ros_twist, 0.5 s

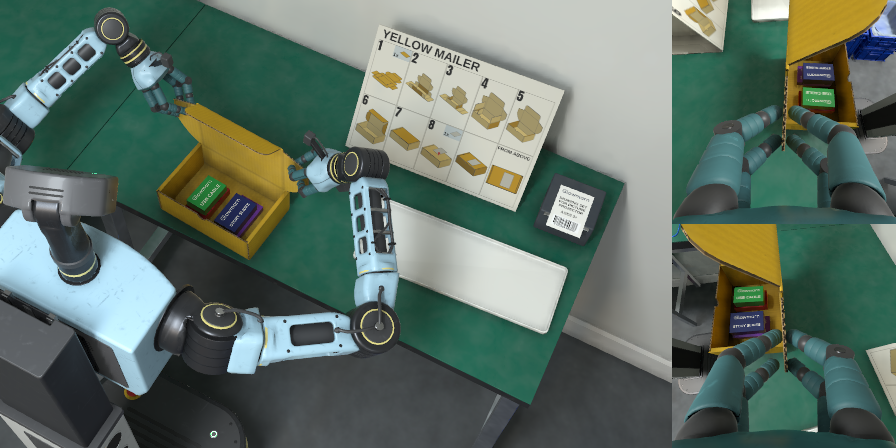R 521 -160 182, 12 67 -73, 99 -16 1, 2, tips 19 -8 131, 19 10 131, -19 10 131, -19 -13 131. L 548 142 182, -2 -68 -73, -100 4 0, 5, tips 19 12 131, 19 -10 131, -19 -10 131, -19 10 131. Base. Camera -386 -638 1692, 47 20 -86, 46 -89 4

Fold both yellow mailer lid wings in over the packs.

right_twist: {linear: {x: -0.041, y: 0.022, z: 0.000}, angular: {x: 0.00, y: 0.01, z: -1.02}}
right_gripper: {position: 0.000}
right_thumb: {thumb_x: 0.000, thumb_y: 0.034, thumb_z: -0.022}
right_index: {index_x: 0.000, index_y: -0.052, index_z: -0.033}
right_middle: {middle_x: 0.000, middle_y: -0.054, middle_z: -0.037}
right_ring: {ring_x: 0.000, ring_y: 0.053, ring_z: -0.030}
left_twist: {linear: {x: -0.045, y: -0.015, z: 0.001}, angular: {x: 0.01, y: 0.02, z: 1.06}}
left_gripper: {position: 0.000}
left_thumb: {thumb_x: 0.000, thumb_y: -0.023, thumb_z: -0.011}
left_index: {index_x: 0.000, index_y: 0.034, index_z: -0.017}
left_middle: {middle_x: 0.000, middle_y: 0.037, middle_z: -0.020}
left_ring: {ring_x: 0.000, ring_y: -0.034, ring_z: -0.018}
cmd_vel: {linear: {x: 0.000, y: 0.000}, angular: {z: 0.000}}
